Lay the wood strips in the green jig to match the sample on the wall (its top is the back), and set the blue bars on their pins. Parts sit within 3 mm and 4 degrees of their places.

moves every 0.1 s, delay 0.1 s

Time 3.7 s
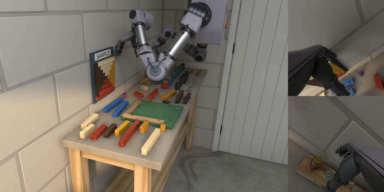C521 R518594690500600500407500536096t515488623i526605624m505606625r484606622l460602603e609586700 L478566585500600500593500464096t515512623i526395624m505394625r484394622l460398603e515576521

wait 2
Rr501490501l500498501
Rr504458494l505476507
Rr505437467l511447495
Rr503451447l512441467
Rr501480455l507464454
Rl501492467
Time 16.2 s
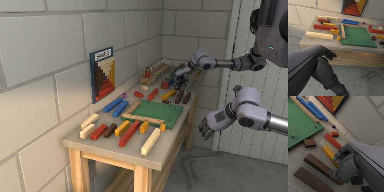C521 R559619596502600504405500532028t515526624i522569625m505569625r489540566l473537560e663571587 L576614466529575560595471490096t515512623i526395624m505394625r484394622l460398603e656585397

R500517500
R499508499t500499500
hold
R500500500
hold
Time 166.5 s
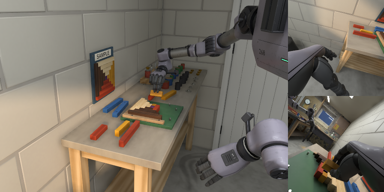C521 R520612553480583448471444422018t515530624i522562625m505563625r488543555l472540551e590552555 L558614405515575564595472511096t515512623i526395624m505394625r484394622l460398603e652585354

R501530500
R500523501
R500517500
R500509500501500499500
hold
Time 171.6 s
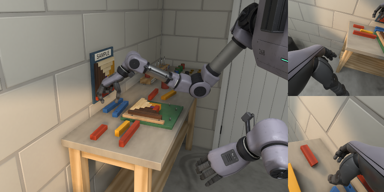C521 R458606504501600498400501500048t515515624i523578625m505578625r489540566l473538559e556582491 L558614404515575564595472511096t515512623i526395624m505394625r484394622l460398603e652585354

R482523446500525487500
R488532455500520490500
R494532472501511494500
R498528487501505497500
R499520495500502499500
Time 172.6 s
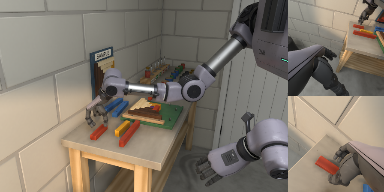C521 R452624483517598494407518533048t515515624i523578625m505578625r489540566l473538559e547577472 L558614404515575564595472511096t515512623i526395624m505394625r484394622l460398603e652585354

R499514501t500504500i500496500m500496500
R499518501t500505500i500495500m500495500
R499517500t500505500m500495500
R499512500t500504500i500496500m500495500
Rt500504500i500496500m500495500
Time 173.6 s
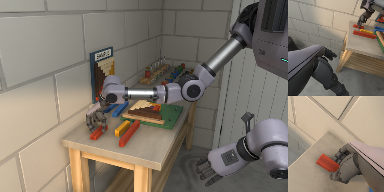C521 R451631483517598494407518533029t515524625i522567625m505567626r489540566l473538559e547576473 L558614404515575564595472511096t515512623i526395624m505394625r484394622l460398603e652585354

Rt501506499i500499500m500496499
Rt501512498i500498499m500493498r500501498l500500498
Rt501516497i500496498m500492498r500500497
R500498500r500500497l500500497
R500488500i500494499r500500497
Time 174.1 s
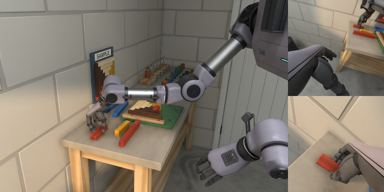C521 R451631483517598494407518533027t515525624i522567625m505566625r489540563l473538558e547576473 L558614404515575564595472511096t515512623i526395624m505394625r484394622l460398603e652585354

R501475501m500492497r500500497l500500498
R509461507501500503500r500500497l500500498
R521454514502500506500
R534458521503500509500r500501497l500501498
R542465526504500511500
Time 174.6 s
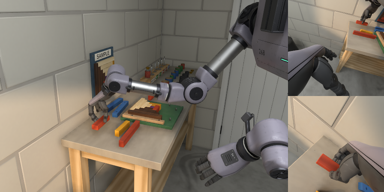C521 R457615487511599496406512533026t515526625i522567626m505566626r489540559l473538554e555583474 L558614404515575564595471511096t515512623i526395624m505394625r484394622l460398603e652585354

R549477530505500512500r500501498l500501498
R552487532505501513500
R554495533505501513500r500501499l500501498
R554499533505500514500
R555501534505500514500
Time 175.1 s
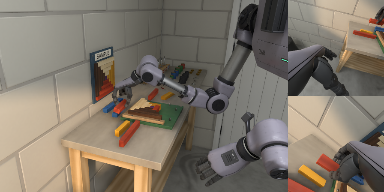C521 R481606503488599505407487534026t515526625i522567626m505566626r488542556l472540551e587596487 L558614404515575564595471511096t515512623i526395624m505394625r484394622l460398603e652585354

R555502534505500514500
R553501533505501514500
R552501533505501514500
R547503530504500513500
R541504526504499511500
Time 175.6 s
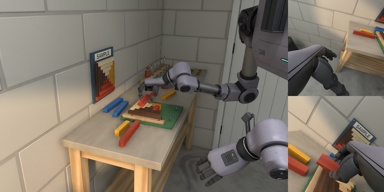C521 R508606520464592515414461533026t515526625i522567626m505566626r488542556l472540551e630583520 L559614404515575564595471511096t515512623i526395624m505394625r484394622l460398603e652585353

R538510523504500510500
R536521522503500510500
R535533521503500510500
R525536515502499507500
R513532508
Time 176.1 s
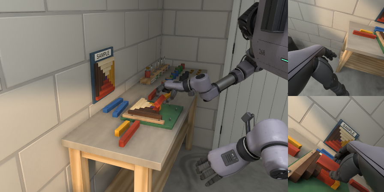C521 R527615531448583521422444529026t515526625i522567626m505566626r488542556l472540551e642560540 L558615405515575564595471511096t515512623i526395624m505394625r484394622l460398603e652585354

R505524504500500501500
R501516502
R500508500
hold
hold
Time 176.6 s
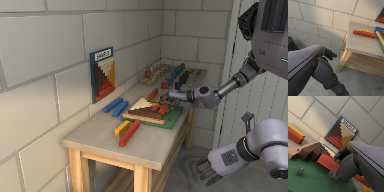C521 R529625533446582521423443529026t515526625i522567626m505566626r488542556l472540551e643564536 L558614404515575564595472511096t515512623i526395624m505394625r484394622l460398603e652585354

R499504499t501509498i500496499m500494498r500501500
R499507497t500503500i500499500m500498500r500501500
R499505497t500499500i500501500m500501500r500499500
Rr500499500
Rt500499500i500501500m500501500
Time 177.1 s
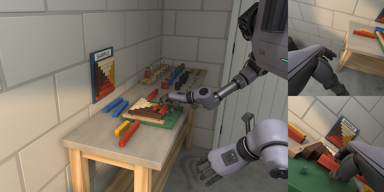C521 R528626532446582521423443529029t515524625i522568626m505568626r488542556l472540551e643566534 L558614404515575564595472511096t515512623i526395624m505394625r484394622l460398603e652585354

R501501500t500499500i500501500m500501500
R503500499t500496500i500503500m500503500
R506499498t500495500m500503499
R510498496t500495500
R512498495t500496500m500500499
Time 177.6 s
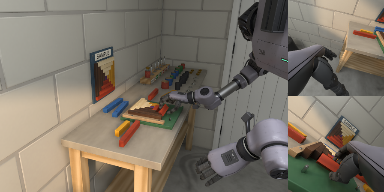C521 R531626531447582521423443529035t515521624i523571626m505572625r488542556l472540551e644564534 L558614404515575564595472511096t515512623i526395624m505394625r484394622l460398603e652585354

R513497495t500497500m500499500
R511496496499500500500t501500500
R507497498t500502500r500499503l500499503
R502499499499500499500t500503500r500499505l500499504
R493499502r500498506l500499505
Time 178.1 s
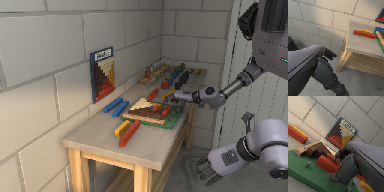C521 R535625529447582520423443529035t515521624i523571626m505571625r488541559l473539554e647561535 L558614404515575564595471511096t515512623i526395624m505394625r484394622l460398603e652585354

R485499505t500502500r500499506l500499505
R481500507
R481500507r500500503l500499503
R482500506
R483500506
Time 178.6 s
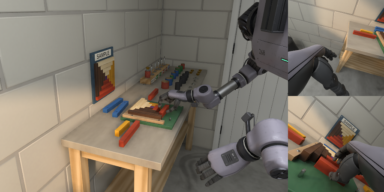C521 R526624532447583520423444529034t515523624i523571626m505571625r489540566l473537559e642565535 L558614404515575564595472511096t515512623i526395624m505394625r484394622l460398603e652585354

R488500505
R492500503
R496500501
hold
hold
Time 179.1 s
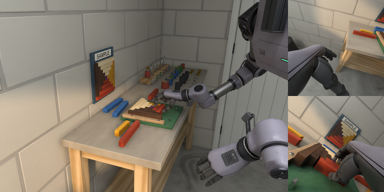C521 R523624534447583520423444529036t515521625i523571626m505571625r489540566l473537560e639567535 L559614404515575564595471511096t515512623i526395624m505394625r484394622l460398603e652585354

R502498499t500503500i500497500m500499500
R505494498t501508499i500495499m500497499r500500499l500500499
R504486497500500500500t501509498i500495499m500497499r500500497l500500498
R498478495499500498500t500501500i500501500m500500501r500500501l500501500
R485475488498501495500m500501501l500500501
R474477480497502492500r500500502
